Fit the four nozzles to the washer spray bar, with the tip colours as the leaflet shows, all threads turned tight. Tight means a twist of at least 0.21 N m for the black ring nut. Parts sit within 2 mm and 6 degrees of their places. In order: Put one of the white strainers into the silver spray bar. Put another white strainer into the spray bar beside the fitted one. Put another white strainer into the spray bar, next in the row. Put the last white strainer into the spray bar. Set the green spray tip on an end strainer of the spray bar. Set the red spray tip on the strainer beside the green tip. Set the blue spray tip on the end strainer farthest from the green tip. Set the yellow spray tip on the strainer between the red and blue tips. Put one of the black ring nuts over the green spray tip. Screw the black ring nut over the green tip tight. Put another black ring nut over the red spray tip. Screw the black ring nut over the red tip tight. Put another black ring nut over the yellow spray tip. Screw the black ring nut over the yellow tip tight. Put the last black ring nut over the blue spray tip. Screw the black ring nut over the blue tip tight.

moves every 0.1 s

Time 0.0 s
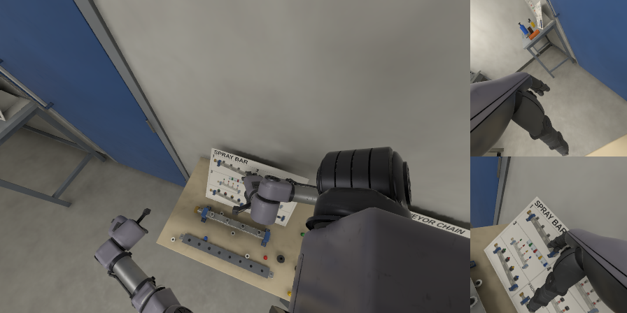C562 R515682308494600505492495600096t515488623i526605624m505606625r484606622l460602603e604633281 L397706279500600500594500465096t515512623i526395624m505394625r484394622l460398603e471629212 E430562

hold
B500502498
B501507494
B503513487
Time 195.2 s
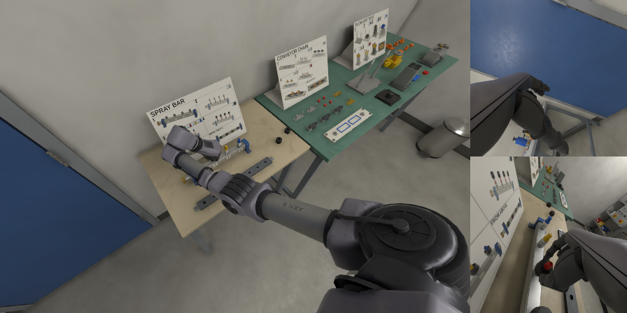C556 R474678367500600500595500531014t515526624i522566625m505545563r488543556l472540551e503621298 L375681206434572481566545439096t515512623i526395624m505394625r484394622l460398603e474648135 E447556

R501500500499481499500t499500500i500499500
R500500500499468500500t499500500i500501500
R501500501500455500500t499500500
R501501501500448500500t499500500i500500499
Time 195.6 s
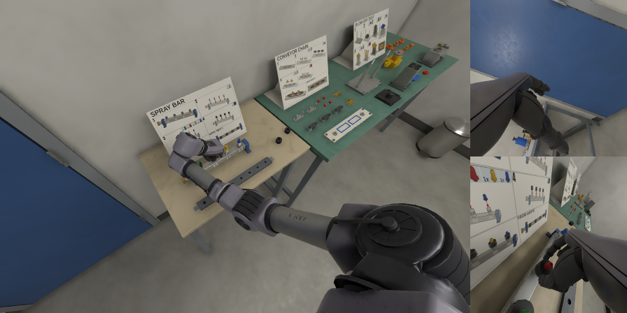C556 R474678368501600499566500575016t514524625i522567626m505545563r488543556l472540551e512634291 L375681206434573481566545439096t515512623i526395624m505394625r484394622l460398603e474648135 E447556

R501501500500445500500t499499500i500501500
R500500501500445501500t500499499i500502500
R500500502500446501500
R500500501500446501500m500500501r500500501l500500501
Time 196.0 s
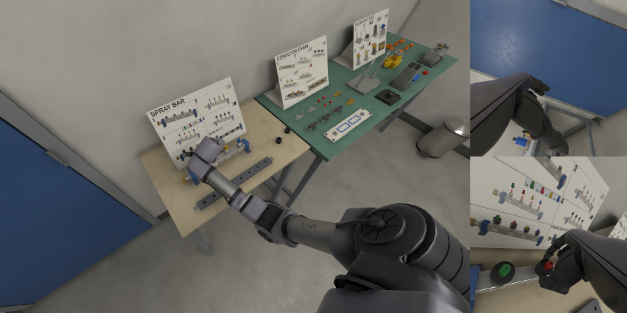C556 R474678368501600499501501600018t514524624i522569626m505545563r488543556l472540551e528645285 L375681206434573481566545439096t515512623i526395624m505394625r484394622l460398603e474648135 E447556

R500500501500444501500t501499500m500499505r500499505l500499504
R499500501499445501500m500499506r500497506l501498505
R498500502499446501500m500500506r500498506l500498505
R498500501499445502500m500500505r500499504
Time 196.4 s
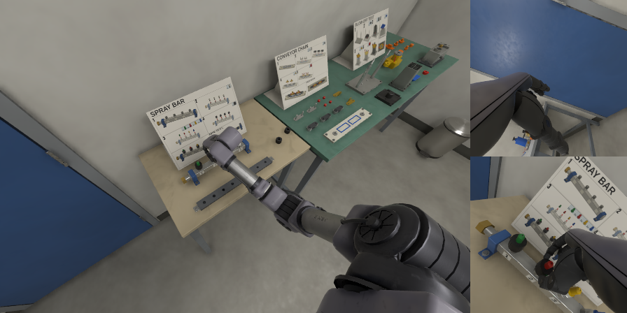C556 R474679369502600501421501562019t514523624i522570626m505544569r489540562l473538556e544646293 L375681206434573482566545439096t515512623i526395624m505394625r484394622l460398603e474648135 E447556

R498500501498444502500m500500504r500500503l500500502
R499499501498444501500m500499503r500500503l500500502
R498498501498445501500m500500502l500500502
R498499500498445501500m500500502
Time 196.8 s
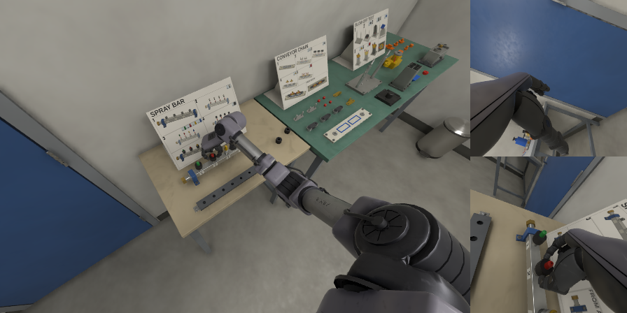C556 R473679369501600501401501485018t514523624i522570626m505543573r489540565l473538559e546637309 L375681206434572481566545439096t515512623i526395624m505394625r484394622l460398603e474648135 E447556

R499500500498446500500
R499499500498450500500
R498498499498459500500
R499498497498470500500
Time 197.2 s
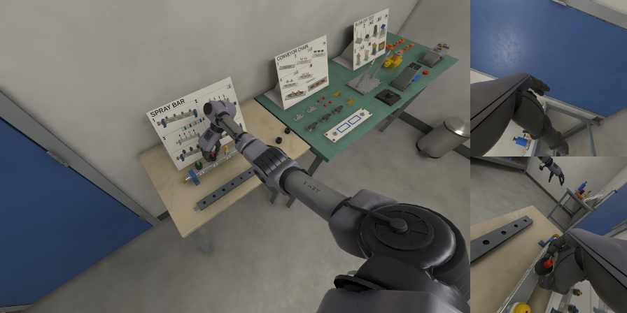C556 R472685368500600501429501430019t514523624i523570626m505544574r489540566l473538559e525625318 L373686206433572482565545439096t515512623i526395624m505394625r484394622l460398603e472654135 E447556

R500498497499485500500
hold
hold
hold
